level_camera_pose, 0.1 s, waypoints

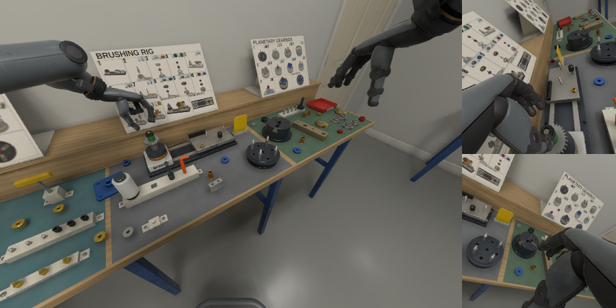R 291 133 376, 0 100 0, -17 0 99, 96, tips 17 -13 122, 29 106 123, 6 107 125, -18 107 121. L -306 278 474, 21 97 -8, -52 4 -85, 40, tips 17 -19 123, 26 -75 125, 6 -75 125, -13 -40 66. Base. Head 0 42. Camera 1342, 0 67 74, 100 0 0
R573533344500600500483500599096t500500500i500500500m500500500r500500500 L424570369521597492448504415040t500500500i500500500m500500500r500500500 B500500500 E500500

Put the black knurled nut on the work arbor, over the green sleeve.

R573533344500600499484501599096 L423568367545589490477501403040i500499500 E505500
